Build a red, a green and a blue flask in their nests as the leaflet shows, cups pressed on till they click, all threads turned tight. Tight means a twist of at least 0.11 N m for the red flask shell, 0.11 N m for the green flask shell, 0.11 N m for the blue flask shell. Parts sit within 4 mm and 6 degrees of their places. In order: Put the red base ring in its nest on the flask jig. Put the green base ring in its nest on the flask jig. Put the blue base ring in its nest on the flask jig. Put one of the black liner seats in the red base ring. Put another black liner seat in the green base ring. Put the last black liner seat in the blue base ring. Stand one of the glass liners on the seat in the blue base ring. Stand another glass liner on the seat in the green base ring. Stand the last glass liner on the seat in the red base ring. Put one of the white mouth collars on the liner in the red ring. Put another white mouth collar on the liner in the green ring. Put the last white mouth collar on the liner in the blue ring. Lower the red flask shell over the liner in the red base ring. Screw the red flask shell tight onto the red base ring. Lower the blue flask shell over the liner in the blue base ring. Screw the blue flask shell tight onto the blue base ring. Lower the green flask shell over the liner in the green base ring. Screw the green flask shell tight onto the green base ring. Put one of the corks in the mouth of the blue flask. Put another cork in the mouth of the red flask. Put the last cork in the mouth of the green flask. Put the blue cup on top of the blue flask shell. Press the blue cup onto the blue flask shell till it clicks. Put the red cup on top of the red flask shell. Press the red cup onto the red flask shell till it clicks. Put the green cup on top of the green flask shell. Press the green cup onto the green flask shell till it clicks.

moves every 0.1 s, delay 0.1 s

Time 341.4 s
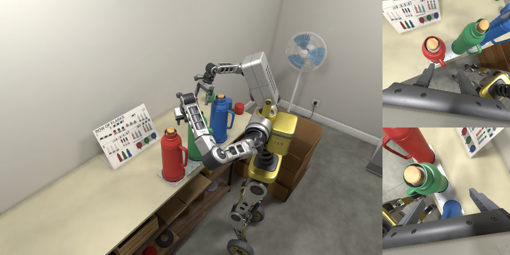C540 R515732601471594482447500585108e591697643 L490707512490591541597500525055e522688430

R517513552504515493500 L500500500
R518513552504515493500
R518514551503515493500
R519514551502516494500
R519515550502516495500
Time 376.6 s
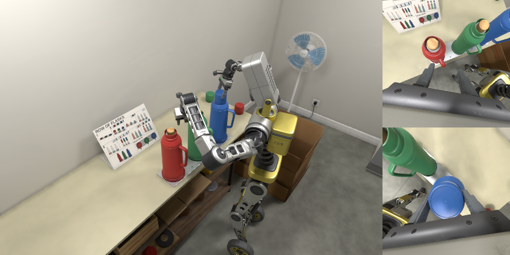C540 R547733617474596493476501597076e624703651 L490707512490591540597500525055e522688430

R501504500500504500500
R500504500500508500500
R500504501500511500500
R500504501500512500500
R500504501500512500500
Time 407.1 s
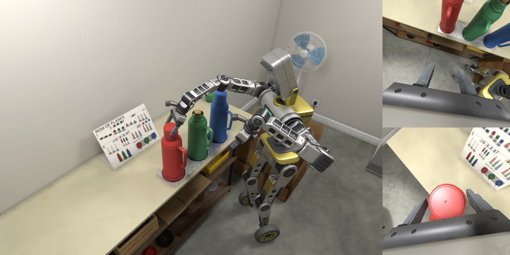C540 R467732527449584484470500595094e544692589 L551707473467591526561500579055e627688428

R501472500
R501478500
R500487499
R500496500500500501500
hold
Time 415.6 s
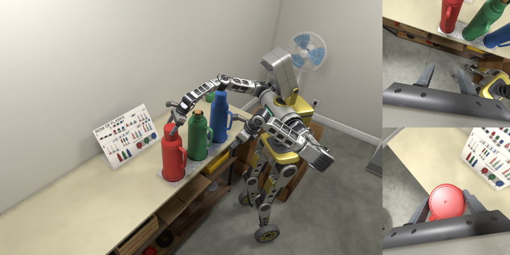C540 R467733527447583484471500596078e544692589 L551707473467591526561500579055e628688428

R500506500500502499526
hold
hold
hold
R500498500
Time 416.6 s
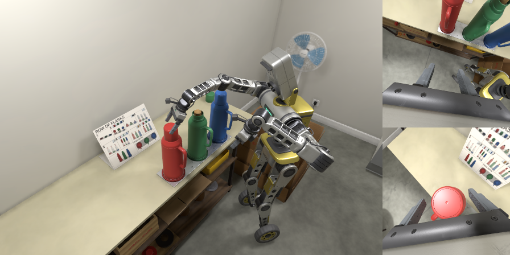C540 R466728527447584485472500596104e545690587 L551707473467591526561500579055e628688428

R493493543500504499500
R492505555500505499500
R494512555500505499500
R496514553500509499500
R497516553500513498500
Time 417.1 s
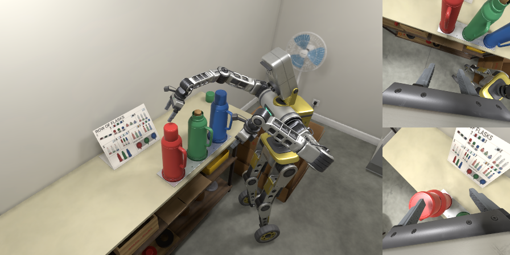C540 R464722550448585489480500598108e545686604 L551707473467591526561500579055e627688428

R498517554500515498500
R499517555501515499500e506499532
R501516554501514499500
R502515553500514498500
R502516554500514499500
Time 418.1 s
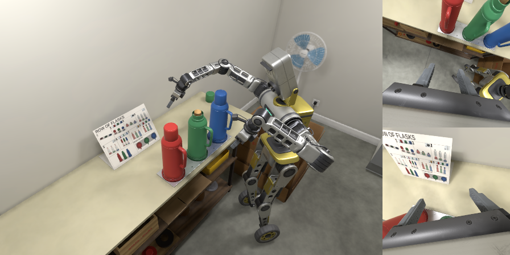C540 R465740608453587516531500595108e552690639 L551707473467591526561499579055e627688428

R506515553500512500500e512506522
R507514553500512500500e512514524
R508514554500512500500
R508514554500512500500
R508513554500512500500
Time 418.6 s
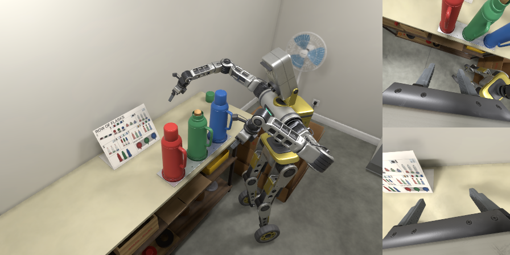C540 R469747637458587525552500586108e558696652 L551707473467591526561499579055e627688428

R508513553500511500500
R509513553501510500500
R509512552501510500500
R509510548500509500500
R509509542500508500500
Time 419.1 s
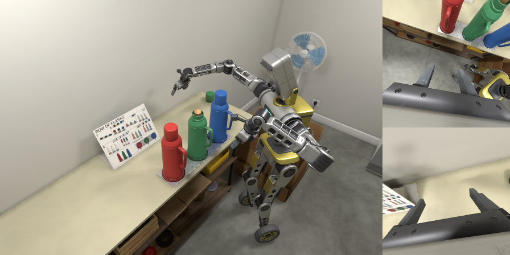C540 R474754666464587534568500573108e564702660 L551707473467591526561500579055e627688428

R507507532500506500500
R504504522501504500500
R502502511
R501501504
hold
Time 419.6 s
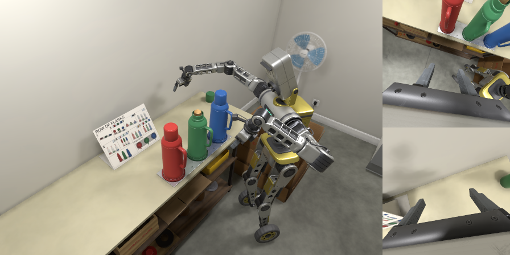C540 R477758681467587537575500566108e567704663 L551707473467591526561500579055e627688428

hold
B500500495
B500500482
B500500467
R501501502 B500500460
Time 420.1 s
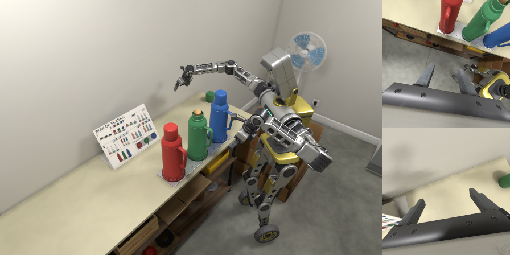C540 R480758684468587538576500565108e569704664 L549707474467591527562499578055e625688429

B500500466
R500499500 L500500500 B500500482
R498498497
hold
hold
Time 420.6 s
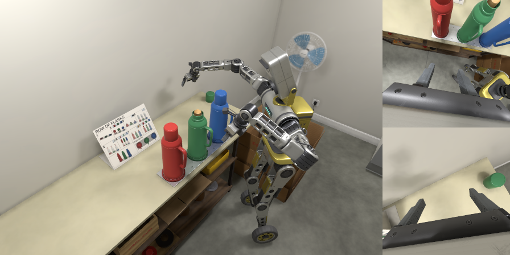C540 R493758699472587541582500557108e580704670 L542707483470591529570500572055e613688430

R501501501
hold
hold
hold
R508506507499504499500
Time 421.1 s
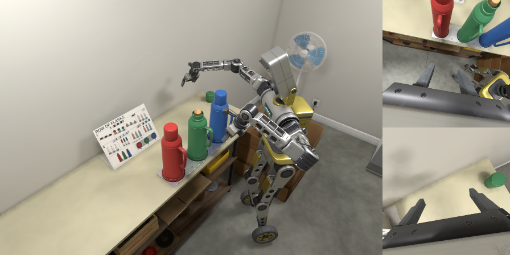C540 R492758698472587541582500557108e580704670 L543707483470591529569500572055e613688430

R516514515498507499500
R524522524497511498500
R528527530496513498500
R528529534497513499500
R526529537498512499500
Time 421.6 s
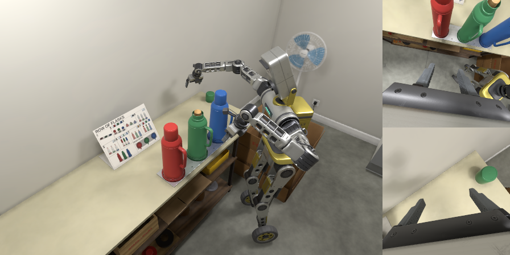C540 R503768710481589541591500542108e583708672 L543707483470591529569500572055e613688430

R524527539498511499500
R523526540499510500500
R523525540501509500500
R524524540502507500500
R527524537503503501500
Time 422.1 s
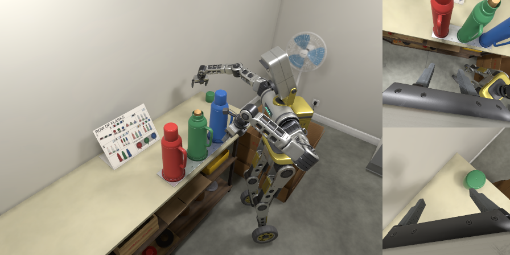C540 R517782731490590542597500524108e583714673 L543707483470591529569500572055e613688430

R532524533504499501500
R537524528505497502500
R538524523506496502500
R537523517506495502500
R531521512505495501500
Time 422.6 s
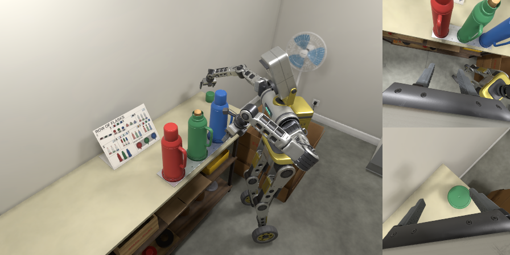C540 R535796746486586550596500527108e593719677 L543707483470591529569500572055e613688430

R519519507503497501500
R506517502
R500510500
hold
hold
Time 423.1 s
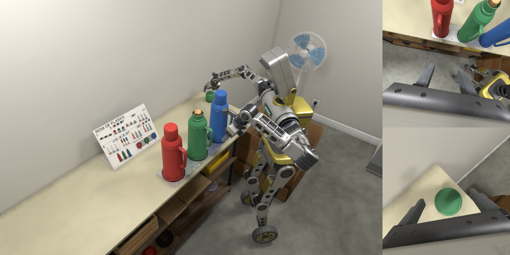C540 R542804749483584552595500531108e598721679 L542707483470591529569499572055e613688430

hold
R499510500
R499521499
R499528499499499499500
R500529500
R500524500500500500500
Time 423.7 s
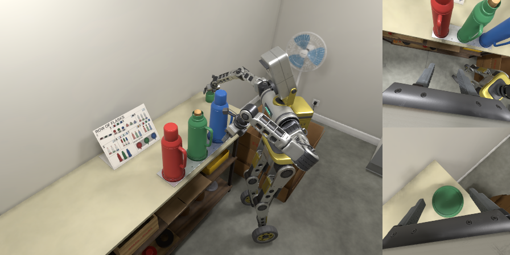C540 R542811749483584551595500531108e593725677 L542707483470591529569500572055e613688430

R500517500
R500508500
hold
hold
R500500500500500500460
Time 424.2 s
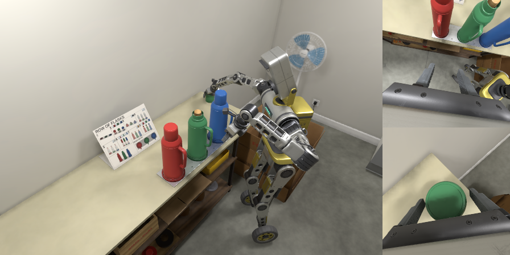C540 R542819749483584551595500531108e589732674 L542707483470591529569500572055e613688430

R500500500500500500460
R500500500500500500460
R500500500500500500490
R500500500500500500490
R500500500500500500490
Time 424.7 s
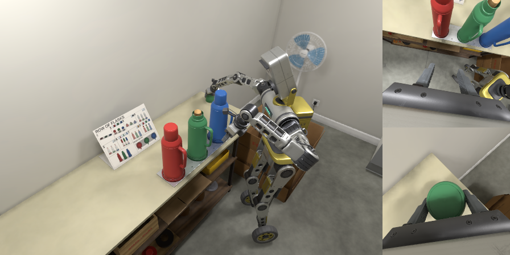C540 R542819749483584551595500531079e589732674 L543707483470591529569500572055e613688430

R500500500500500500490
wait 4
R499487500
R497475499
R485470496
R469472491500498500500
R457474486500492500500
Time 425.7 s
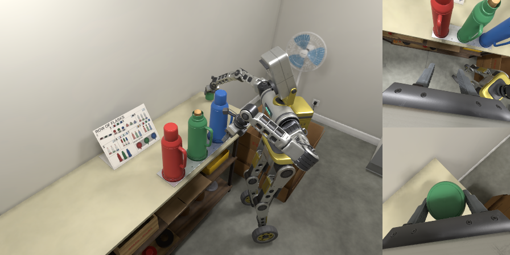C540 R539810748483584551595500531079e591726676 L543707483470591529569500572055e613688430

R453476482500486500500
R454476477500482500500
R456475472500481500500
R459473468500481500500
R463473465500481500500
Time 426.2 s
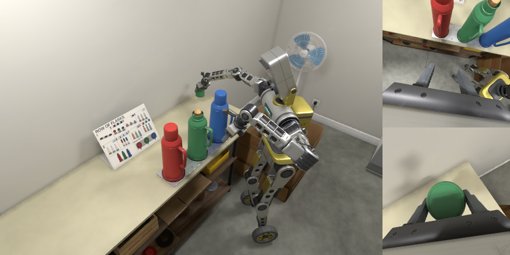C540 R515797737471584545584500554079e585722674 L543707483470591529569500572055e613688430

R468473462500481501500
R472473459500481501500
R476473456500481500500
R479473453500481500500
R483473452499481500500
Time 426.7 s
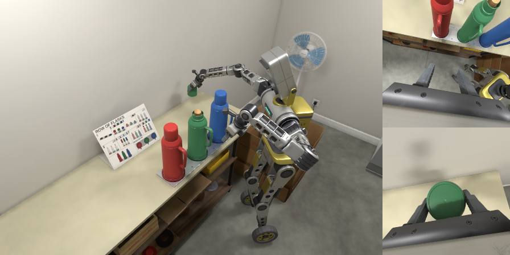C540 R498782716457584533560499580079e587716675 L543707483470591529569500572055e613688430

R486473451499481500500
R488474450500481500500
R490474450500482500500
R493474449499482499500
R495474449499481499500
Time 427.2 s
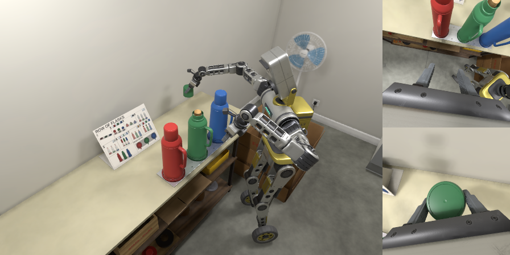C540 R490767690448584516528499596079e591713676 L543707483470591529569500572055e613688430

R496474449500481500500e497491498
R498474448500482500500
R500474448500482500500
R502475448499482500500
R503474449499482500500
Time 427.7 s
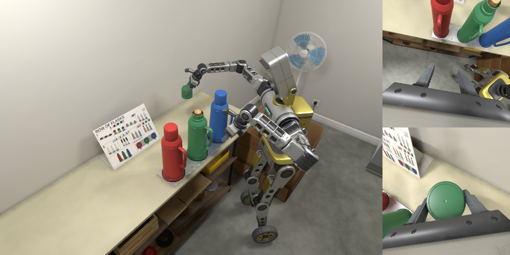C540 R489753662446584498494499600079e589709676 L543707483470591529569500572055e613688430

R505474449500482500500
R507474449500481500500
R508474449500481500500e488488492
R510474450500482499500e490486492
R513474450500482499500
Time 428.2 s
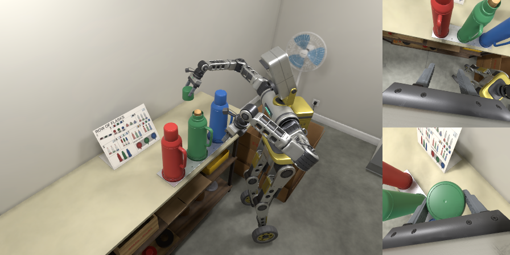C540 R491739634450584479461499592079e585704673 L543707483470591529569500572055e613688430

R515474450499482500500
R516475451499482500500
R518475452500482500500
R520475452500482500500
R523477453500482500500e489485487
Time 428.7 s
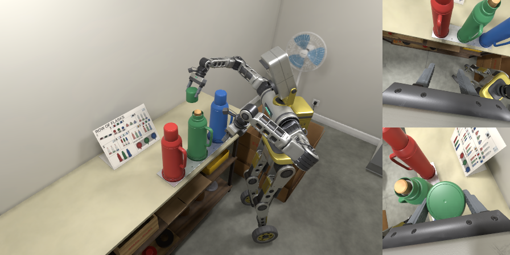C540 R499725607460584464432499574079e578698667 L542707483470591529569500572055e613688430

R525480454500482500500e490486487
R525489458500483500500e491489488
R523499464499485499500
R515508478499490499500
R505512492
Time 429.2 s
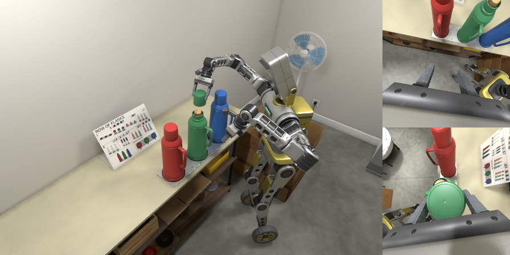C540 R512717584473584453413499549079e573692661 L543707483470591529569499572055e613688430

R500510500500499500500
R500506501
hold
hold
hold
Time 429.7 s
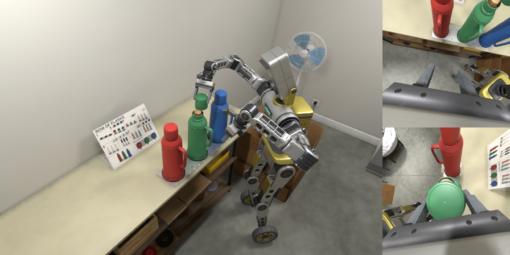C540 R514721581475584452411500545079e572694661 L543707483470591529569500572055e613688430

R496503493500498500500
R493505485500497500500
R491507480500496500500
R491507480500496500500
R492509483500497500500
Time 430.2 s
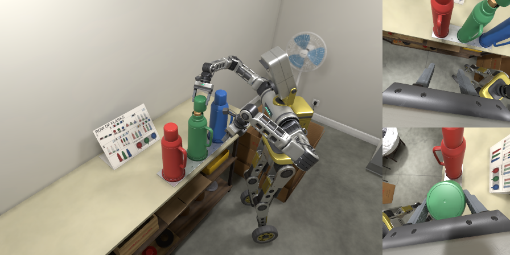C540 R511722576477584451409500542079e568693657 L543707483470591529569500572055e613688430

R493508487500498500500
R496508492
R499508497
hold
R500502500
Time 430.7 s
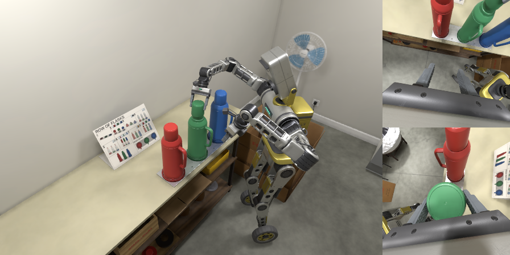C540 R508727571479584450408500539079e564694653 L542707483470591529569500572055e613688430

hold
hold
R500508500
R500515500
R500516499
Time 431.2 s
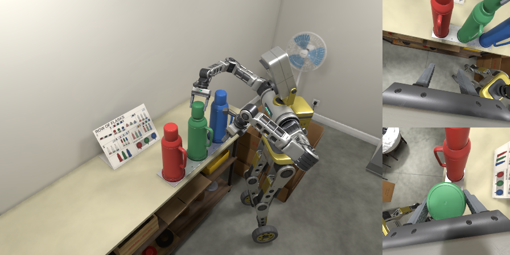C540 R508730571479584450408500539079e564695654 L543707483470591529569500572055e613688430

R500512499
R500511500
R500514500
R500515500501502499500
R499515500501504498500
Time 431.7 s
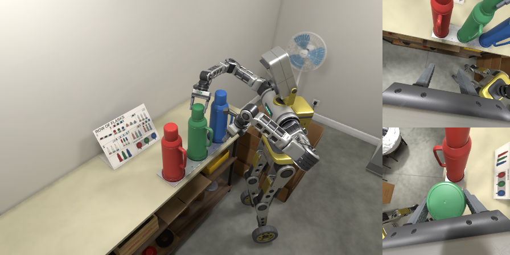C540 R508732570477583449408499539079e564697655 L543707483470591529569500572055e613688430

R500514500502505498500
R500514500502506498500
R500513501501507497500
R500513502502506498500
R500512501502506498500
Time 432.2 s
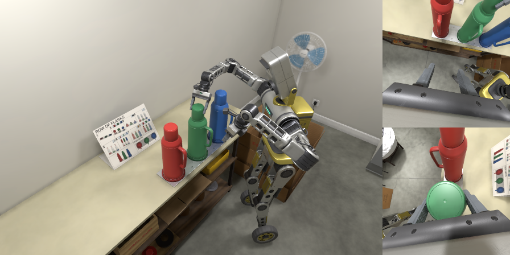C540 R508733571473583450411499546079e565697655 L543707483470591529569500572055e613688430

R499512501502506498500
R499512500502506498500e499496497
R499512500502506498500e499496497
R499512500501506498500e499498498
R500512500501505498500
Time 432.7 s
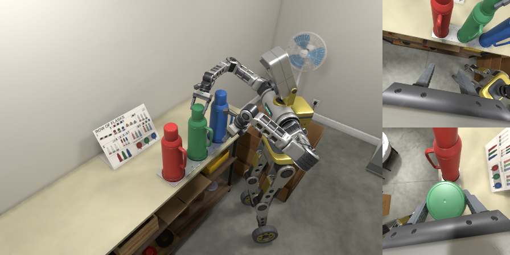C540 R508733571468583454416498555079e566695655 L543707483470591529569500572055e613688430

R501512501501505497500
R500511502501506496500
R500511502501506496500
R499511502500505496500
R500511502500503496500
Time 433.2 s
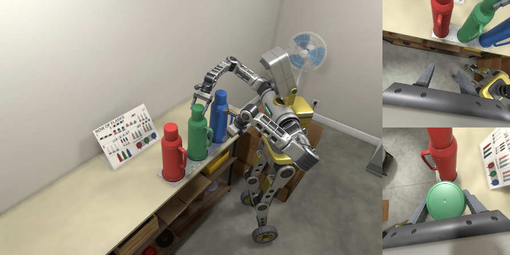C540 R508733570465583457420498560079e566694655 L543707483470591529569500572055e613688430

R501511502501500497500
hold
hold
R500511501500502496500
R500511501501504496500
R500511502501506496500
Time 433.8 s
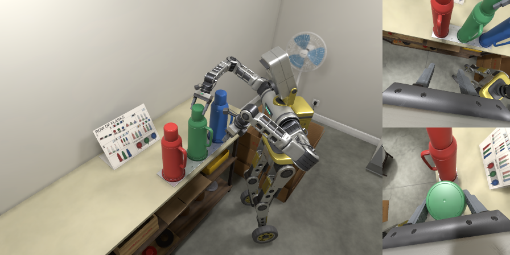C540 R508733570464583456420497561079e566694655 L543707483470591529569500572055e613688430

R500511503500507496500
R500511503500508496500
R500511503501507496500
R499510502501507496500
R499510501501508497500
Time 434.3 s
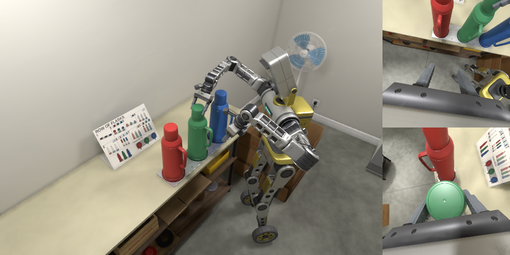C540 R508734571462583458424498565079e566693655 L543707483470591529569500572055e613688430

R500511501501508497500
R500510501500507497500
R501510501500507497500
R501510502500507497500
R501510501501504497500
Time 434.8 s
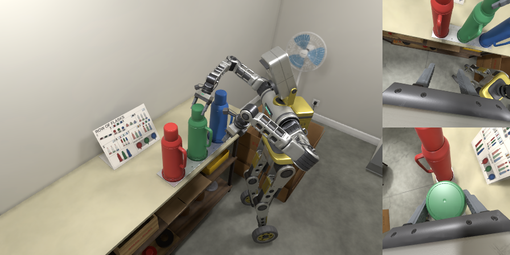C540 R507734571459583462430498571079e566692654 L543707483470591529569500572055e613688430

R500510501501500497500
hold
hold
hold
R500503500
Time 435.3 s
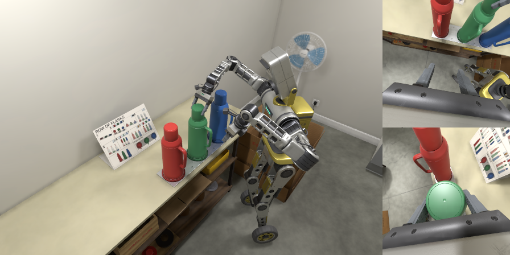C540 R507734571458583463431498572079e566692654 L543707483470591529569500572055e613688430

R501497500500500497500
R501496500499497498500
R500496500499495499500
R500495500
R500497500499499500500
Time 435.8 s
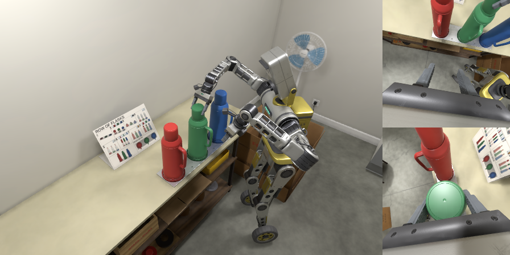C540 R507734571462584461428500570079e566692654 L542707483470591529569499572055e613688430

hold
R500501500
R500500500501500500515
hold
hold
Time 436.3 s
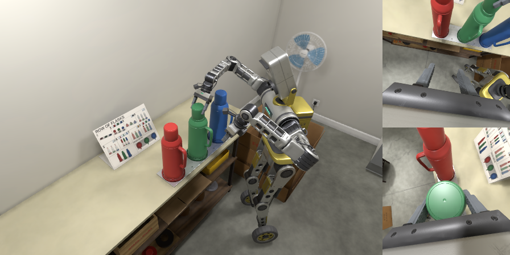C540 R508733571463584461428500569079e566692654 L543707483470591529569500572055e613688430

hold
R500498500
R501487500
R501474500
R501471501e504488498
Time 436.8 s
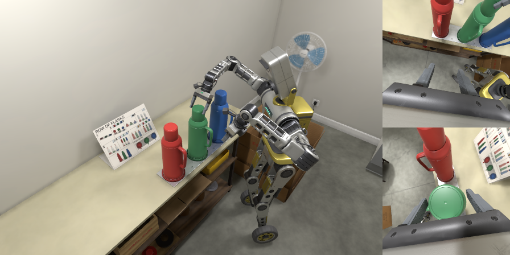C540 R507730571463584461428500569094e566691654 L542707483470591529569500572055e613688430

R500476501499500500500e504489498
R500487500
hold
hold
R500500500500500501460
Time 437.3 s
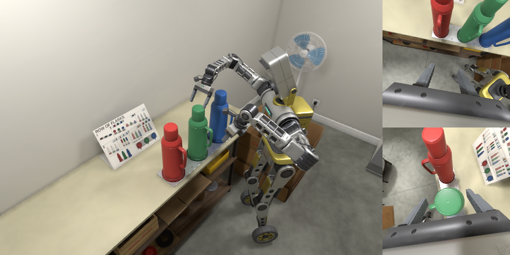C540 R508720571463584460428501569094e567687653 L543707483470591529569500572055e613688430

R500500500500500500460
R500500500500500500460
R500501500500500500483
hold
hold
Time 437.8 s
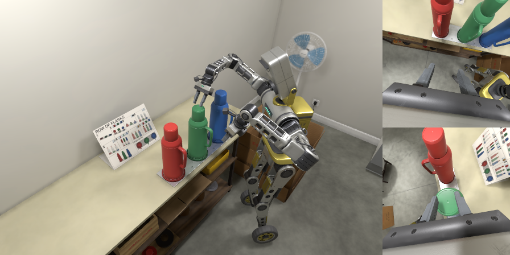C540 R508720571462584460427500569040e567687653 L542707483470591529569500572055e613688430

R500501500
R500508500
R500517500
R500521500
R500522500
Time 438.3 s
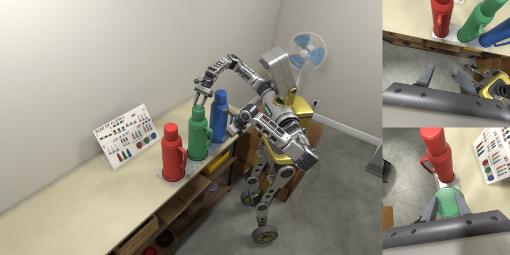C540 R508725571463584460428500569040e567689653 L543707483470591529569500572055e613688430

R500523501
R500528501
R500530501503498497500
hold
R499530501504500495500
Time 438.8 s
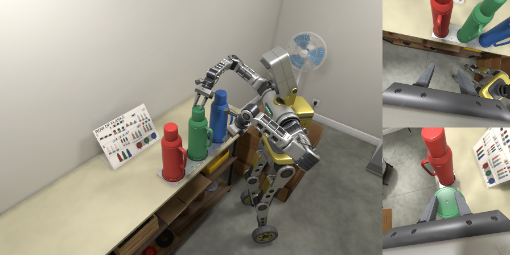C540 R508726571459580457427499568040e567691655 L543707483470591529569500572055e613688430

R499528501505503495500
R500519501
R500509501505500495500
R499501500
R500494500502499498540
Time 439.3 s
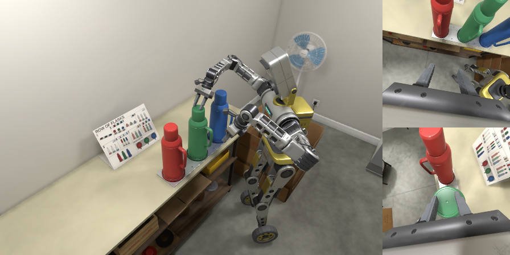C540 R508726571461583460428500569040e567691655 L543707483470591529569500572055e613688430

R500493500501499499540
R500496500500499500533
R500499500500500500500
R500502500
R500511500
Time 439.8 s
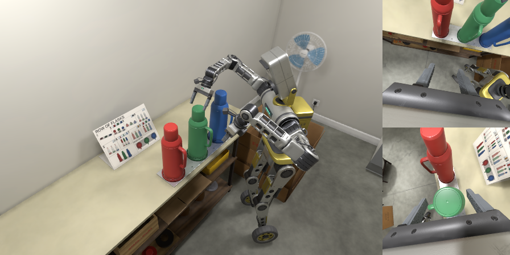C540 R508724571463584460427500569094e566690654 L543707483470591529569500572055e613688430

R499521499e499503501
R499522499
R499518500
R500511500
hold
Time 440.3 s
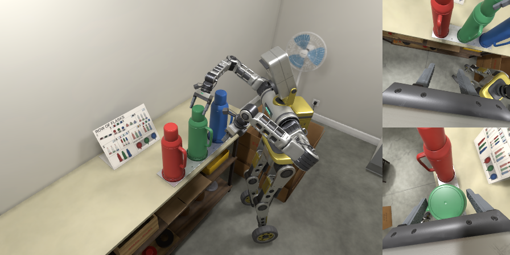C540 R507733571463584460427500569094e566692654 L542707483470591529569500572055e613688430

hold
R500500500500500500460
R500500500500500500460
R500500500500500500460
R500500500500500500490
R500500501500500500490
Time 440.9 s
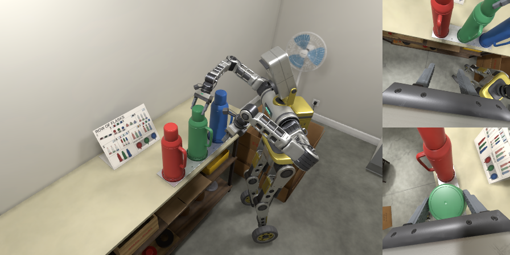C540 R508733571463584460427500569078e566692654 L543707483470591529569500572055e613688430

R500497501500500500490
R500495500500500500490
R500494500
hold
hold
hold
